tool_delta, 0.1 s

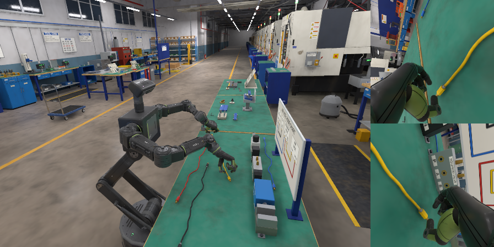R 211 708 1017, 3 85 -53, 100 1 6, 14, tips 17 26 107, 17 67 108, 6 43 75, -10 40 66, -21 39 60. L 183 707 1597, -2 86 50, -100 -1 -3, 14, tips 17 -26 107, 17 -67 108, 6 -43 74, -10 -40 66, -21 -39 60. Base. Camera 743, -2 36 93, 100 5 0

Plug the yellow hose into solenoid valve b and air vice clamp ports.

R513501520500500500499t500500500i499500500m500500499r500500500l500500500 L513499521501500500499t500500500i499500500m500500500r500500500l500500500 B500500500
